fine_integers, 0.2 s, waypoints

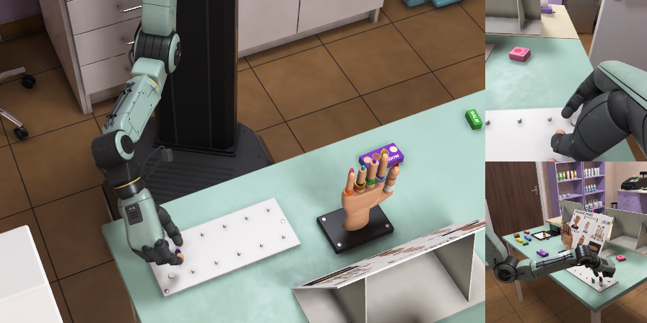R 679 117 60, -7 47 -88, 99 15 0, 15, tips 19 33 148, 21 80 150, 8 52 89, -13 48 79. Base. Camera 1562 367 1562, -60 -8 -79, -14 99 1
67908,11678,6025,-17784,-20699,-4555,1459,1906,3260,14834,2052,8009,14979,782,5249,8939,-1332,4847,7941,0,0,0

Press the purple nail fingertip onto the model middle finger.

67946,11573,5772,-15843,-21227,-4531,1403,1915,3269,14835,2057,8007,14972,775,5263,8965,-1334,4813,7874,15,0,-7
